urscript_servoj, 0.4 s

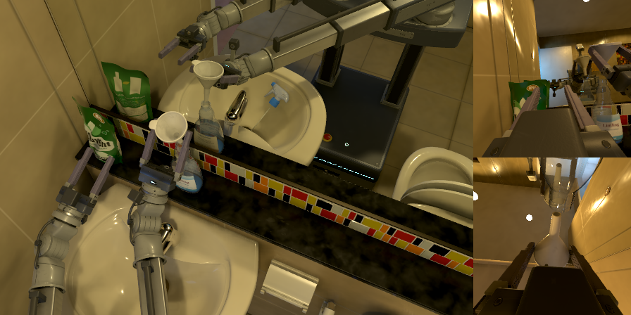R joints -36 175 214 -148 -55 -47, 857 299 1245, 72 0 69, 0 100 0, 72. L joints 31 71 100 -60 35 65, 767 466 1148, 96 0 28, 0 -100 0, 50. Torso joints 592. Camera 357 -97 2114, 48 23 -85, 42 -91 0
servoj([-0.6364, 0.175, 0.214, -2.5826, -0.9515, -0.8155]) # right
rq_move(27) # right
servoj([0.5430, 0.071, 0.100, -1.0502, 0.6060, 1.1280]) # left
rq_move(95) # left
set_torso([0.592])

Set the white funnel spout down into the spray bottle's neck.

servoj([-0.6411, 0.174, 0.213, -2.5219, -0.9142, -0.8541]) # right
rq_move(37) # right
servoj([0.5434, 0.071, 0.100, -1.0512, 0.6060, 1.1289]) # left
